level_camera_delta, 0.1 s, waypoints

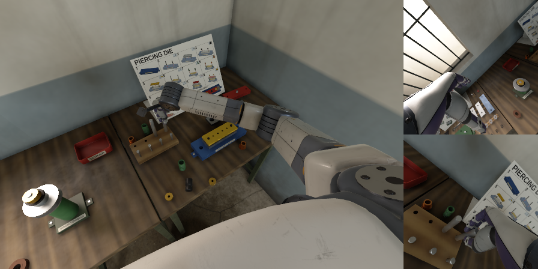R -164 562 498, 0 100 0, -57 0 82, 8, tips 15 33 124, 24 54 125, 6 58 125, -10 40 63, -21 39 57. L -595 133 -3, 0 100 0, 41 0 -91, 96, tips 15 12 123, 21 -106 124, 4 -106 125, -13 -107 122, -28 -104 102. Base. Head -24 53. Camera 1513, 0 80 60, 100 0 0

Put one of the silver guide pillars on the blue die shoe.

R500470500499501500492t501509497i499496499m499496498r500500498l501500498 L500500500 B500500501
